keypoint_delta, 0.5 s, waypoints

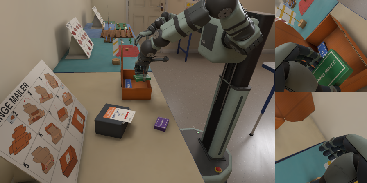R 40 343 1250, -26 95 -15, -84 -30 -45, 70, tips 12 -2 104, 18 80 105, 3 81 105, -11 81 103. L 41 384 819, -1 100 0, 27 0 -96, 47, tips 13 -10 104, 17 -69 105, 3 -69 105, -11 -69 102. Base. Camera 1318, 2 50 87, 100 -4 0

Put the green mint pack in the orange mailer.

R500500500503502503496499499t500500500i500500500m500500500r500500500 L495530564485500515513499489t501479497i500512498m500506499r500502500 B500500500
